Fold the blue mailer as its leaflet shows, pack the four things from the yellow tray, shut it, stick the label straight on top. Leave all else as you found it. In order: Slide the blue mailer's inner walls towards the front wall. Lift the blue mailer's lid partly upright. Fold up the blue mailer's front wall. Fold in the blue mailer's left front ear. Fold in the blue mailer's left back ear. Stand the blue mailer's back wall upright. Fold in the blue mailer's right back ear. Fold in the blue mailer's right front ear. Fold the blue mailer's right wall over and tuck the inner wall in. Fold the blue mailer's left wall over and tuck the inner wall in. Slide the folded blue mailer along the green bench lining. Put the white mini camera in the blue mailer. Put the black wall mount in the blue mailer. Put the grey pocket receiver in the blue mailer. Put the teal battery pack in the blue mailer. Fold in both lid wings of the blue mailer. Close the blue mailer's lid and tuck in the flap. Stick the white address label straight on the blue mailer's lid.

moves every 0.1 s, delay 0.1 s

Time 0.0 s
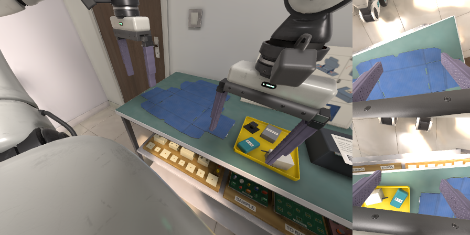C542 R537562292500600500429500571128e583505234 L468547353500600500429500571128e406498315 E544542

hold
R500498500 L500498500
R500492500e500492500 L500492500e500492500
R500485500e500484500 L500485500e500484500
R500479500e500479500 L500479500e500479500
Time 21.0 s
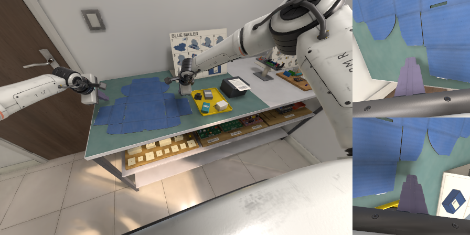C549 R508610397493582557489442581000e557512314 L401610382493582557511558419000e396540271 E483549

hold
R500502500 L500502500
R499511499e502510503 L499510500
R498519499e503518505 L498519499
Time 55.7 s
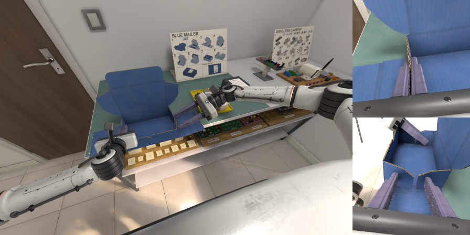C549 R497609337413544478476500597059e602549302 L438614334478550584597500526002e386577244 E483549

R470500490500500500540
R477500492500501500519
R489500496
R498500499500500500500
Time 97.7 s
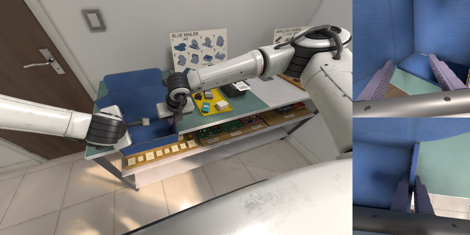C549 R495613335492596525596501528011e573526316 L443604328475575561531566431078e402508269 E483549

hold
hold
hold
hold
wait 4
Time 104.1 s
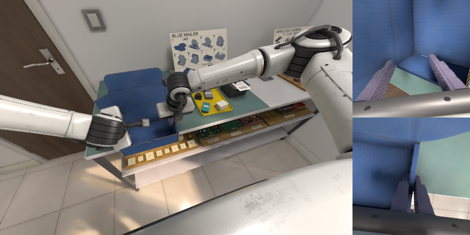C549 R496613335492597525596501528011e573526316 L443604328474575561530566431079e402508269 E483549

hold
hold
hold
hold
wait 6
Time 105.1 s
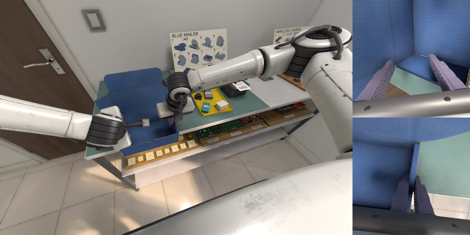C549 R496613335492597525596501528011e573526316 L443604328474575561530566431078e402508269 E483549

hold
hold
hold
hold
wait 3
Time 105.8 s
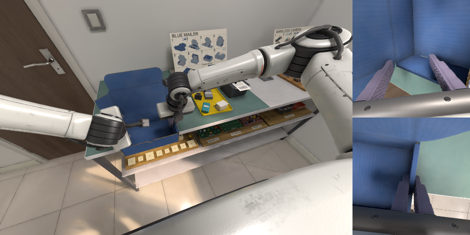C549 R496613335492597525596501528010e573526316 L443604328474575561530566431079e402508269 E483549

R513500506500502499504
hold
R513501505500502499490
hold
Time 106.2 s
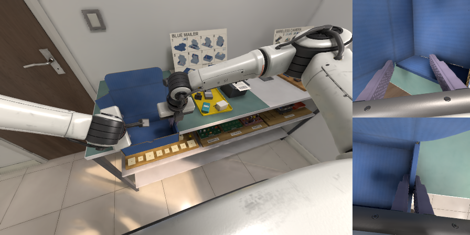C549 R496613335492597524596501528010e574526316 L443604328474575561530566431079e402508269 E483549

R512500506
hold
R512500506501501499497
R510500505 L486505496498496504500
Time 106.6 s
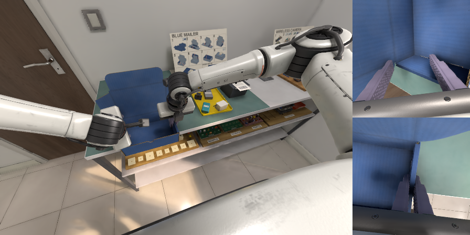C549 R496613335492597525596501528009e574526316 L443604328474575561530566431079e402508269 E483549

R506500503 L491505497499493501500
R502500502500502499500 L496505498500492499500
R498500501500501500505 L501506498501492497500
R497500501 L503505499502492494500
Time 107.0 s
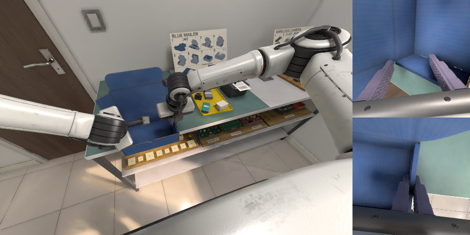C549 R496613335493596525596500527009e573527316 L442605327471576559541565436079e403511270 E483549

R497500500 L502501499504490490500
L499500498504488488500
L497501497504488488497
R500500500 L497502496503488488500
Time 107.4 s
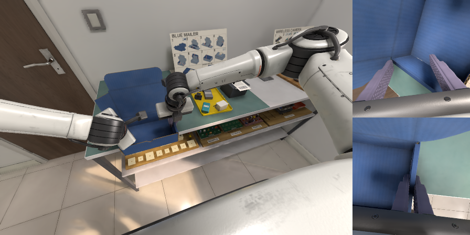C549 R495613335493596525596500527009e572527316 L442606326474577559561560448079e398514269 E483549

L497502496502487488493e490505494
L499502496500487488500
L500503494498488488486
L501504493497489487500
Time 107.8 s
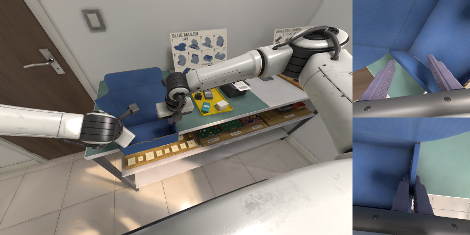C549 R495613335493596525596500527009e572527316 L441606325477580555578549461065e395516267 E483549

L502505492496489487494
L502503493496489487500
L503503494496488487493
L504503494496488487500
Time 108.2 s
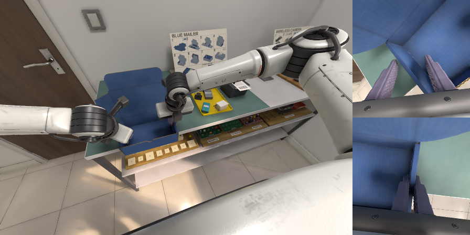C549 R495613335493597525596500527009e572527316 L442608321486588545593527475052e388520263 E483549

L504502494495489488500
L505501494495489488500
L505501494495488488494e494502494
L504502494495487494500
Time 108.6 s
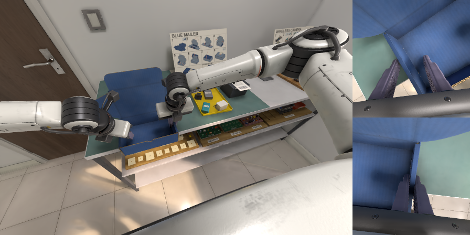C549 R495613335493597525596500527009e572527316 L444609318496593537599508491046e385522260 E483549

L502503495495486501500
L502504495495486504500
L501504495496485505500
L501505495496485505500
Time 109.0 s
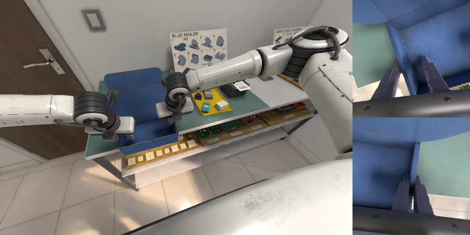C549 R495613335493596525596500527009e572527316 L445611316485595528599512513046e392521266 E483549

L501504495495486505476
L496502495496490503500
L490499496
L490498497
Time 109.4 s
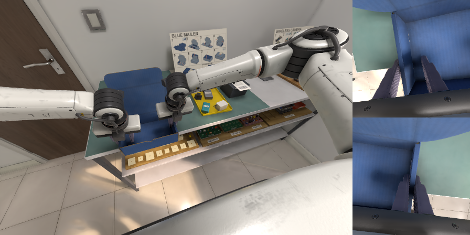C549 R495613335493596525596500527009e572527316 L444612314477595520595517526032e396522270 E483549

hold
L500500500
L500500500500500501478
hold
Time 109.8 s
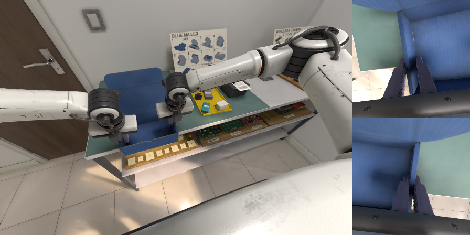C549 R495613335493596525596500527009e572527316 L442611314477595521595517526015e394521268 E483549

L500501500
hold
hold
L500501499500501502535
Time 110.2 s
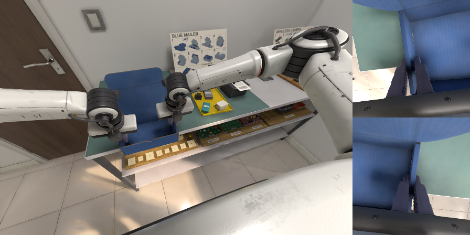C549 R495613336493596525596500527009e572527316 L442611314478595521595516527014e394522268 E483549

hold
hold
L499501500499500502500
hold
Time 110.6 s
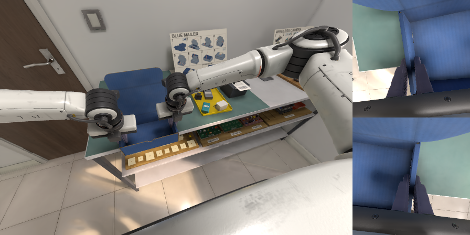C549 R495613335492596525596500527009e572527316 L442611314479595521595516526028e393522268 E483549

L500501500
L500500500500501501503
L501499502501505499500
L503497504503510497500
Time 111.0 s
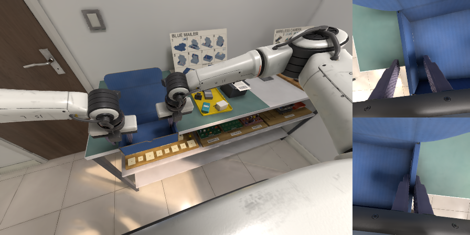C549 R495613335493597525596500527009e572527316 L442611314478595521595517525052e394522268 E483549

L504497505505513496500e487497488
L504497505505514495500
L504496505505514495500
L504496505505514495513
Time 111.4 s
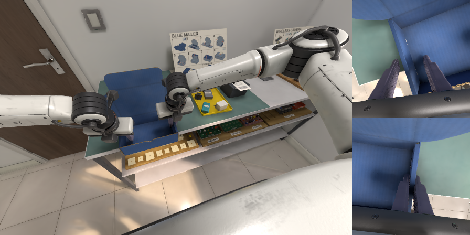C549 R495613335493596525596500527009e572527316 L444610316489595531599509506052e389521264 E483549

L501498505504514500500
L497499505505513507519
L495499506505512512500
L495498506505512513505
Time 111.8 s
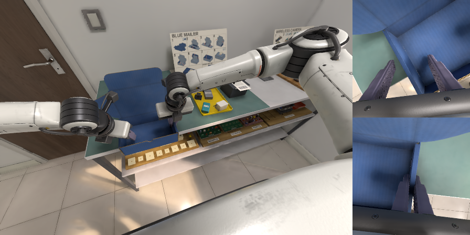C549 R495613335493597525596500527009e572527316 L444609319491591540597516484071e386521261 E483549

L496498507505512513500
L496498507504511513503e511492509
L497497507504511513500e512491509
L498496507504512513500
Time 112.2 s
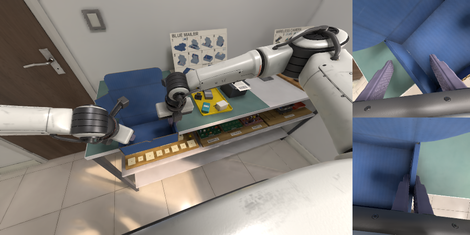C549 R495613335493597525596500527009e572527316 L442608322482585549588536470079e391518264 E483549

L498496506503512513500
L499496507503511513500
L500497506502512513500
L502498505499513512500
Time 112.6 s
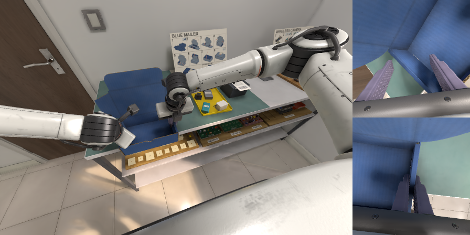C549 R495613335493596525596500527009e572527316 L442606325475578557572554457079e396516268 E483549

L503499503497512512500
L504499503497512512500
L503499503496512512500e514490506
L501499502495512512500
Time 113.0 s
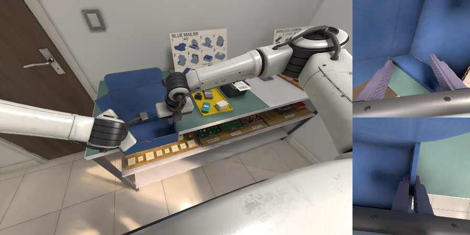C549 R495613335493596525596500527009e572527316 L443606326472576559554563444079e400514270 E483549

L500499501494511513500
L499500501494511513500
R503500501 L497501499495507509500
R506500502 L494501498497502503500
